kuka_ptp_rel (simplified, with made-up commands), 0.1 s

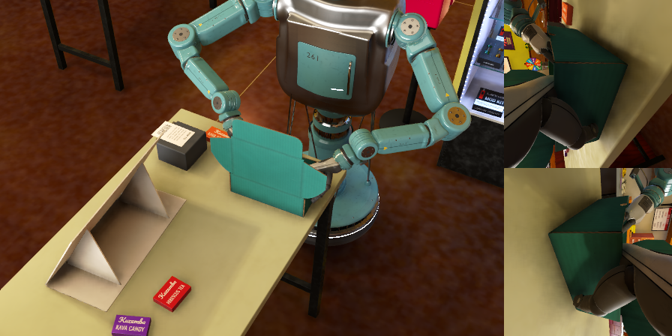R joints 78 44 -88 104 50 -30 -29, 581 -102 27, 65 -1 -76, 2 100 1, 18, tips 15 30 124, 21 63 125, 4 63 125. L joints 60 44 -63 102 60 -40 -53, 587 128 26, 65 0 -76, 0 100 0, 8, tips 13 -37 121, 20 -59 124, 3 -62 125. Torso joints 232. Base. Camera 1771 501 1385, -64 -30 -71, -42 91 -1

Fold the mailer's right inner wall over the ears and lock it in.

R: PTP_REL {A1 0.03, A2 -0.12, A3 -0.02, A4 -0.12, A5 0.04, A6 -0.03, A7 -0.02}
R: GRIP(17.9)
L: PTP_REL {A1 0.00, A2 0.01, A3 -0.01, A4 -0.14, A5 0.19, A6 0.09, A7 -0.18}
L: GRIP(0.0)
SET_base({forward -0.5, left 3.9, turn_left -0.43})
